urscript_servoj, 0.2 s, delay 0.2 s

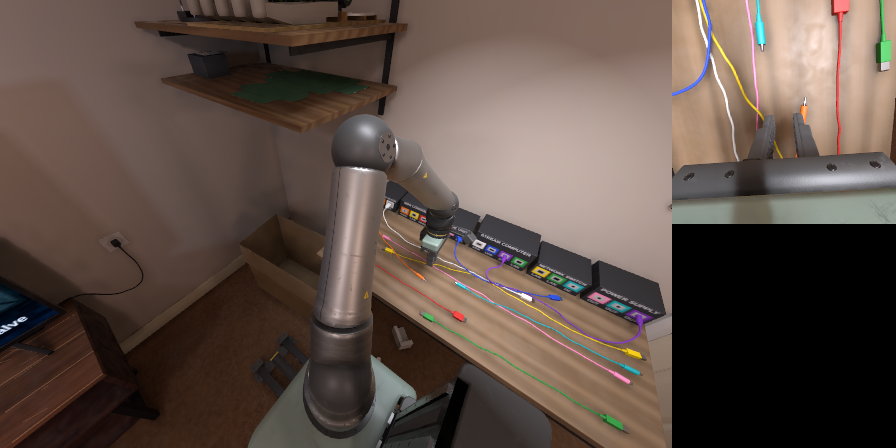R joints 54 34 -44 113 19 43 75, 8 -465 78, -17 1 -99, 4 100 0, 21. Torso joints 529. Base. Camera -17 85 684, 44 -56 -70, -79 -61 0
servoj([0.9452, 0.5848, -0.7745, 1.9656, 0.3316, 0.7589, 1.3047])
rq_move(207)
set_torso([0.529])
set_base([0.000, 0.000, 0.0000])

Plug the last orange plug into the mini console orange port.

servoj([0.8827, 0.5869, -0.8074, 2.0639, 0.3774, 0.7101, 1.4382])
